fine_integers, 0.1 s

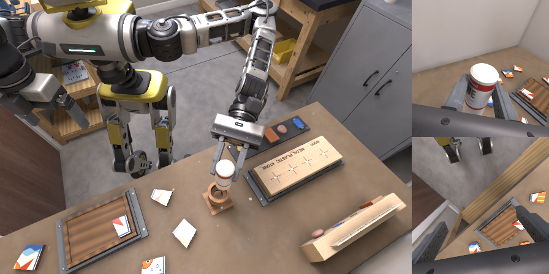R 340 31 243, 0 0 -100, 0 100 0, 110. L 407 411 193, 93 -24 -28, -25 -97 0, 37. Base. Camera 591 395 613, -54 -7 -84, -10 99 -1
34020,3127,24297,-4,31412,-8,11000,40687,41135,19325,23835,-3026,17856,3665,0,0,0

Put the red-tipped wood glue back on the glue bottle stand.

34017,3131,24264,0,31416,0,11000,40888,40266,16423,23797,-3011,17861,2666,1,2,0
